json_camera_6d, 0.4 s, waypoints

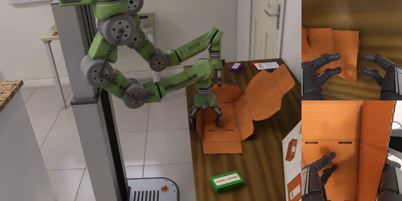R 244 96 1489, 13 86 49, -99 7 14, 80, tips 18 -48 146, 18 48 147, -18 48 147, -18 -48 146. L 336 -80 1756, 8 93 35, 13 -36 92, 49, tips 19 32 132, 18 -33 131, -18 -32 131, -18 32 131. Base. Camera 849, -11 -87 -49
{"right": {"position": [0.244, 0.096, 1.489], "rotation": [-0.088, 0.503, -0.860, -0.988, 0.068, 0.141], "gripper": 0.080, "thumb": [0.018, -0.048, 0.146], "index": [0.018, 0.048, 0.147], "middle": [-0.018, 0.048, 0.147], "ring": [-0.018, -0.048, 0.146]}, "left": {"position": [0.336, -0.080, 1.756], "rotation": [-0.988, 0.025, 0.151, 0.132, -0.359, 0.924], "gripper": 0.049, "thumb": [0.019, 0.032, 0.132], "index": [0.018, -0.033, 0.131], "middle": [-0.018, -0.032, 0.131], "ring": [-0.018, 0.032, 0.131]}, "base": [0.000, 0.000, 0.000]}

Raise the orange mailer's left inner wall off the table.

{"right": {"position": [0.240, 0.113, 1.497], "rotation": [-0.086, 0.489, -0.868, -0.994, 0.021, 0.110], "gripper": 0.083, "thumb": [0.018, -0.048, 0.146], "index": [0.018, 0.051, 0.147], "middle": [-0.018, 0.048, 0.147], "ring": [-0.018, -0.048, 0.149]}, "left": {"position": [0.338, -0.055, 1.761], "rotation": [-0.988, 0.024, 0.151, 0.132, -0.359, 0.924], "gripper": 0.049, "thumb": [0.019, 0.032, 0.132], "index": [0.018, -0.033, 0.132], "middle": [-0.018, -0.032, 0.131], "ring": [-0.018, 0.033, 0.132]}, "base": [0.000, 0.000, -0.001]}
